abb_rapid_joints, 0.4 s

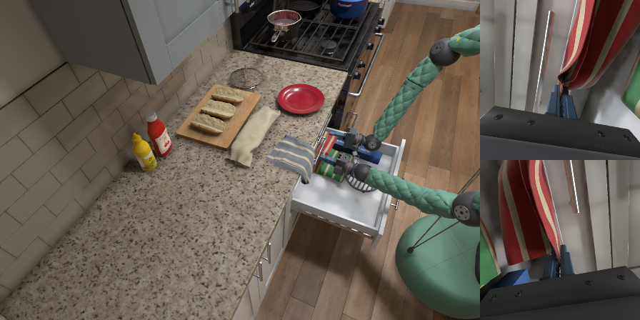R joints 46 20 -120 57 -55 -72 61, 797 -145 143, 99 13 0, 0 0 100, 4. L joints 13 5 -41 55 -116 -41 48, 784 32 144, 100 -6 0, 0 1 -100, 4. Torso joints 870. Base. Camera 567 1069 1366, 37 -53 -76, -87 -49 -8
T_ROB_R: MoveAbsJ [46.2,19.7,-119.7,56.9,-55.3,-71.7,60.6], vmax, fine, tool0;
T_ROB_R: g_MoveTo 4.2;
T_ROB_L: MoveAbsJ [12.5,5.3,-41.2,54.5,-116.3,-40.9,47.6], vmax, fine, tool0;
T_ROB_L: g_MoveTo 3.7;
Set_torso [869.9];
Set_base [0.0,0.0,0.0];

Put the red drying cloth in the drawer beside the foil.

T_ROB_R: MoveAbsJ [45.5,19.4,-119.5,56.1,-54.6,-69.5,60.7], vmax, fine, tool0;
T_ROB_R: g_MoveTo 0.4;
T_ROB_L: MoveAbsJ [12.7,5.2,-41.6,53.1,-115.6,-39.8,48.4], vmax, fine, tool0;
T_ROB_L: g_MoveTo 0.0;
Set_base [-0.1,-0.2,0.0];
